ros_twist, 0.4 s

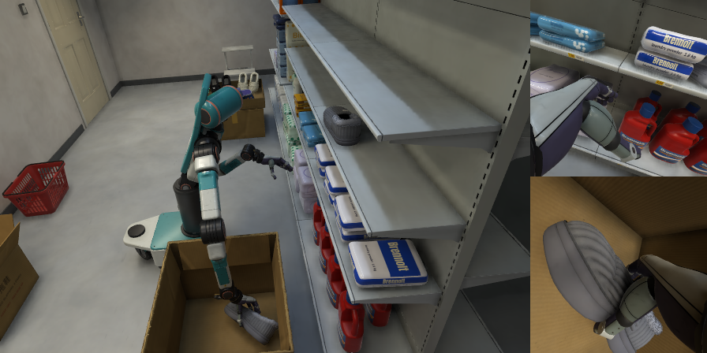R 278 -544 91, 16 -53 -83, 57 74 -36, 82, tips 20 -9 122, 20 88 123, 4 87 123, -12 85 120, -28 82 106. L 516 10 538, 45 -66 -60, -85 -52 -6, 93, tips 15 10 122, 21 -103 119, 4 -105 123, -13 -106 119, -28 -102 98. Camera 387 -1525 1559, 2 83 -56, 100 -6 -6

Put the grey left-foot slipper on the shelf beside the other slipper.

right_twist: {linear: {x: 0.029, y: 0.026, z: 0.004}, angular: {x: 0.34, y: -0.19, z: -0.75}}
right_gripper: {position: 0.060}
right_thumb: {thumb_x: 0.000, thumb_y: 0.010, thumb_z: 0.002}
right_index: {index_x: 0.001, index_y: -0.009, index_z: -0.004}
right_middle: {middle_x: 0.000, middle_y: -0.011, middle_z: -0.002}
right_ring: {ring_x: 0.000, ring_y: 0.007, ring_z: -0.001}
right_little: {little_x: 0.000, little_y: -0.012, little_z: 0.001}
left_twist: {linear: {x: 0.003, y: 0.004, z: -0.001}, angular: {x: 0.00, y: 0.00, z: 0.01}}
left_gripper: {position: 0.093}
left_thumb: {thumb_x: 0.000, thumb_y: 0.000, thumb_z: 0.000}
left_index: {index_x: 0.000, index_y: 0.000, index_z: 0.000}
left_middle: {middle_x: 0.000, middle_y: 0.000, middle_z: 0.000}
left_ring: {ring_x: 0.000, ring_y: 0.000, ring_z: 0.000}
left_little: {little_x: 0.000, little_y: 0.000, little_z: 0.000}
